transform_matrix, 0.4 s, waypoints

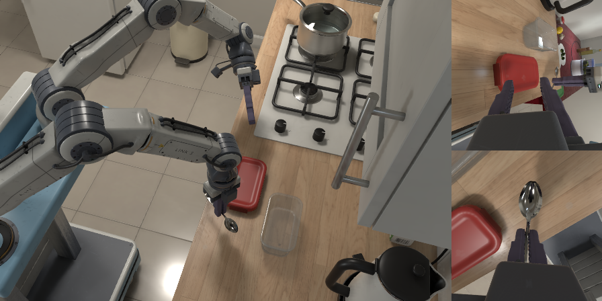R 731 87 67, 0 1 -100, -64 -77 -1, 5. L 743 360 128, 38 -78 -50, 1 -53 85, 36. Camera 855 -478 1056, -13 60 -79, 96 26 4
right matrix: 0.771 -0.636 0.004 0.731 -0.636 -0.771 0.005 0.087 0.000 -0.006 -1.000 0.067; gripper: 0.005
left matrix: 0.927 0.006 0.376 0.743 0.321 -0.532 -0.783 0.360 0.196 0.847 -0.495 0.128; gripper: 0.036

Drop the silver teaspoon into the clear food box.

right matrix: 0.564 -0.822 0.084 0.785 -0.823 -0.550 0.146 0.093 -0.073 -0.151 -0.986 0.106; gripper: 0.000
left matrix: 0.927 0.006 0.376 0.743 0.321 -0.532 -0.783 0.360 0.196 0.847 -0.495 0.127
